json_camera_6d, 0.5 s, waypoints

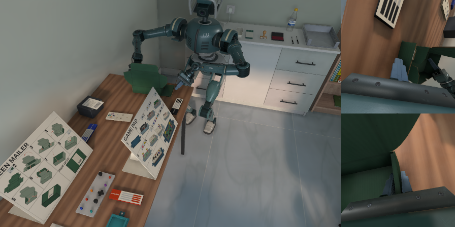R -259 -199 1724, -11 99 5, -98 -12 14, 17. L 42 -182 1681, -64 65 41, -77 -55 -34, 0. Base. Camera 1048, -1 -73 -68
{"right": {"position": [-0.259, -0.199, 1.724], "rotation": [-0.150, 0.036, -0.988, -0.983, -0.116, 0.145], "gripper": 0.017}, "left": {"position": [0.042, -0.182, 1.681], "rotation": [-0.005, 0.527, -0.850, -0.766, -0.549, -0.336], "gripper": 0.000}, "base": [0.000, 0.000, 0.000]}

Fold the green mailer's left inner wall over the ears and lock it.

{"right": {"position": [-0.258, -0.186, 1.735], "rotation": [-0.153, 0.015, -0.988, -0.982, -0.118, 0.150], "gripper": 0.017}, "left": {"position": [0.019, -0.200, 1.664], "rotation": [0.074, 0.351, -0.933, -0.839, -0.483, -0.249], "gripper": 0.043}, "base": [0.000, 0.000, 0.000]}
